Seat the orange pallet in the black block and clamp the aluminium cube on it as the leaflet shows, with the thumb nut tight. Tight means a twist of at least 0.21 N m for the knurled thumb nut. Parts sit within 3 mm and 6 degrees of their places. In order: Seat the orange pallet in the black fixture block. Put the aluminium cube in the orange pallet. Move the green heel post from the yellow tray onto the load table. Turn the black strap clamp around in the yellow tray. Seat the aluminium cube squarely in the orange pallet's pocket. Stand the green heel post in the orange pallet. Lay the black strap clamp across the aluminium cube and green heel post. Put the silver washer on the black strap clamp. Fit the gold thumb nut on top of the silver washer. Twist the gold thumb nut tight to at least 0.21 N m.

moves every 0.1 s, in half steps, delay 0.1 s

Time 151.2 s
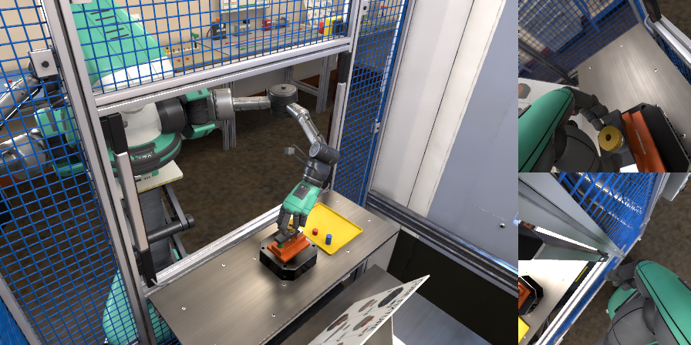C534 R415610438576558531471571436096t515488623i521606624m504606625r487607622l472604602e336614397 L528670439500600501556499583038t515480625i524427625m506426625r490460566l478460558e523618534

L500498500499404498500
L500498500499408498500l501501501e493486536
L498498501497410500500
L498498501499410498500l501500500
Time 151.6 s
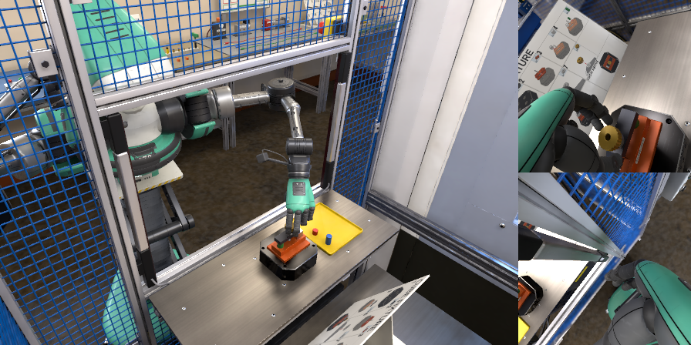C534 R415610438576558531471571436096t515488623i521606624m504606625r487607622l472604602e336614397 L528670439499600501490499600038t515480625i524427625m506426625r490460566l478461560e521617546

L500498500500408497500
L500498500500402497500
L500498500502396499500e509474437
L500500500502394499500
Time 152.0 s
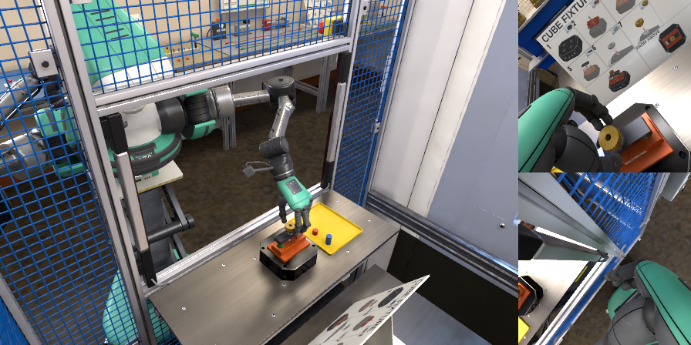C534 R415610438576558531471571436096t515488623i521606624m504606625r487607622l472604602e336614397 L528670440499600500429500570038t515480625i524427625m506426625r490460566l479461559e522615543

L499500498502392499500e500470400
L497500500502418499500
L498498501503462498500
hold
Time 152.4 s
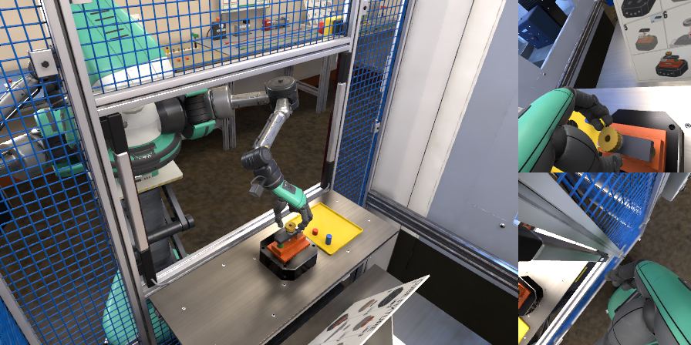C534 R415610438576558531471571436096t515488623i521606624m504606625r487607622l472604602e336614397 L527670439499600499401500513038t515480625i524427625m506426625r490460566l479461559e522609527

hold
L500500500t500499500
Lt500494500i500505500m500505500
hold
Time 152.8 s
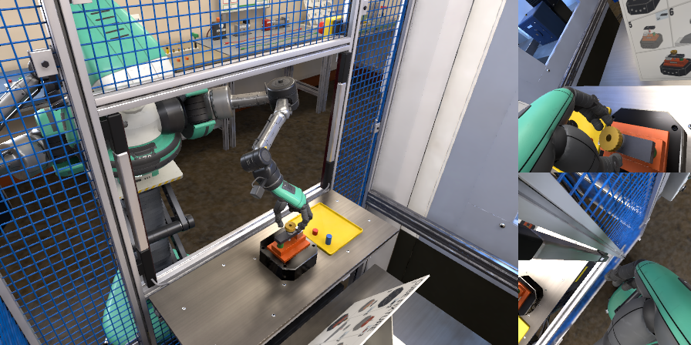C534 R415610438576558531471571436096t515488623i521606624m504606625r487607622l472604602e336614397 L528670440500600500401500512037t515479625i524427625m506427625r490460566l479461559e522609525

Lt500495500i500505500m500505500
Lt500500499i500505500m500505500
Li500505500m500505500
Li499500500m500505500
L500498500500514500500t500494499i499502499m500500499
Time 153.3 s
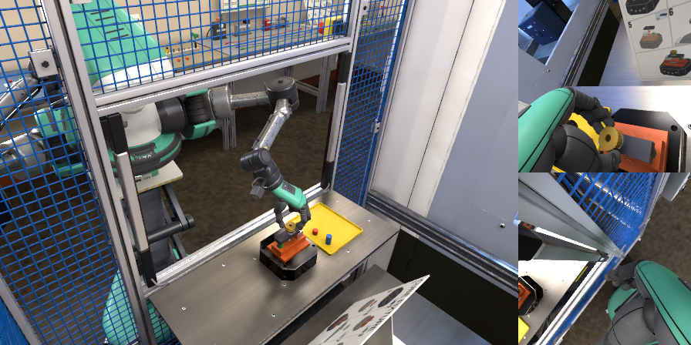C534 R415610438576558531471571436096t515488623i521606624m504606625r487607622l472604602e336614397 L528670439500600500401500512028t515476624i524433626m506434625r490460566l479461559e522609525

L498498501500536500500t501488498i499504498m500502498r500500497l500500498
L500498500498566501500
L501498502498592501500i499505499m500503499r500500497l501500497e502520583
L501498502498604501500t500491498m500504499r500500497
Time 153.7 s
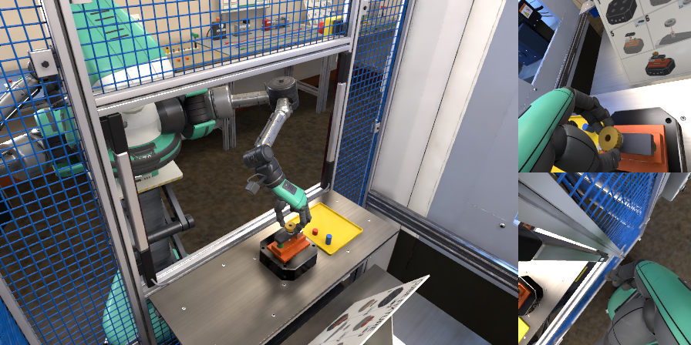C534 R415610438576558531471571436096t515488623i521606624m504606625r487607622l472604602e336614397 L528670439500600500407499537026t516474624i524433625m506434625r490460564l479461558e522611532

L502498499498604501500t500490498i499507499l501499498
L502500499497600500500t499488497i499509498m500506498r500500497l500500498
L500500500497594500500r500500497l500500498
L500498500498592501500t500487497l500500498e501502504
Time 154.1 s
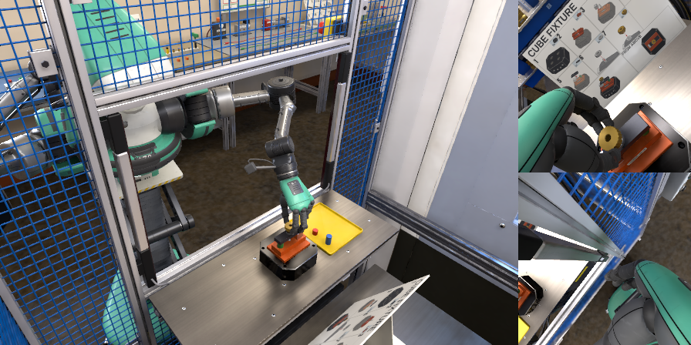C534 R415610438576558531471571436096t515488623i521606624m504606625r487607622l472604602e336614397 L528670439500600501457499590025t516474624i524433625m506434625r490460561l479460555e521616546

L502498499498590501500r500499497l500499498
L502498499498590501500l500499498
L500500500500594503500
L499500498500602503500
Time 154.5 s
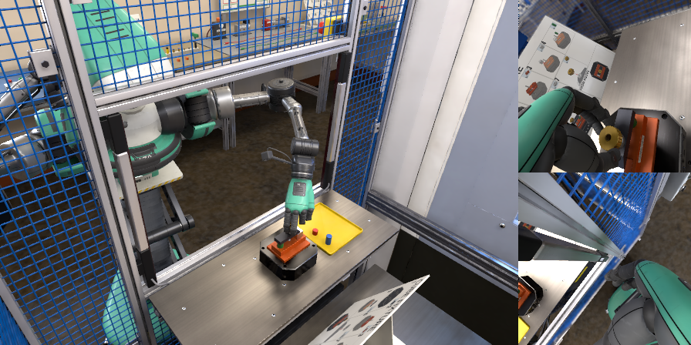C534 R415610438576558531471571436096t515488623i521606624m504606625r487607622l472604602e337614397 L528670439501600500522500598025t516473624i524433626m506434625r490459558l479459552e522617544

L499500498500608503500t499488497r500499499l500499499
L497500500500612503500
L497500500501612502500
L497500500501612502500r499499499
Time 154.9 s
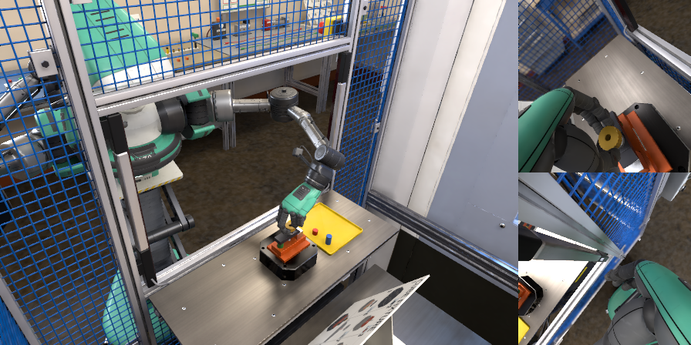C534 R415610438576558531471571436096t515488623i521606624m504606625r487607622l472604602e337614397 L528670439500600499584500555025t515473624i524433626m506434625r490458557l478458551e523620527

L497500500501612502500e472494384
L496500501500612500500
L496500501502592499500
L498500501503550500500
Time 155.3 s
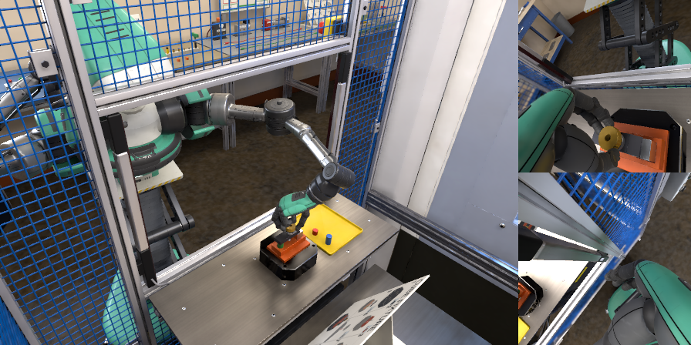C534 R415610438576558531471571436096t515488623i521606624m504606625r487607622l472604602e337614397 L528670439500600498597500476025t515473624i524433625m506434625r490458556l478458551e518620504

L498500501
Lt500490498i499507499m500504499r500499500
Lt500492498i500505499m500503499
L500500500502498499500t500495499i500503499m500502499
